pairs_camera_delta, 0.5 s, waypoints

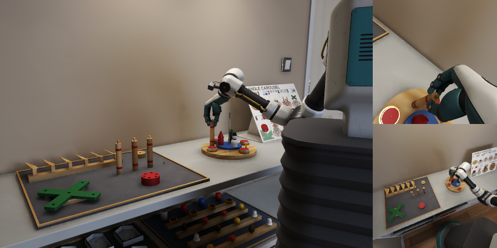R 114 -4 1307, 1 98 19, -60 -15 78, 12, tips 15 34 124, 25 60 125, 6 62 125, -10 42 57, -22 41 52. Base. Camera 1205, 0 -98 -20

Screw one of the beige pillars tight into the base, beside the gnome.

position x=-1 y=-1 z=-1 rotation rx=+0.8 ry=+59.4 rz=+11.0 grip=-12 thumb thumb_x=+1 thumb_y=+6 thumb_z=-2 index index_x=-1 index_y=-3 index_z=-1 middle middle_x=+0 middle_y=-3 middle_z=-1 ring ring_x=+0 ring_y=+0 ring_z=+0 little little_x=+0 little_y=+0 little_z=+0 | base forward=+0 left=-1 turn_left=+0.0
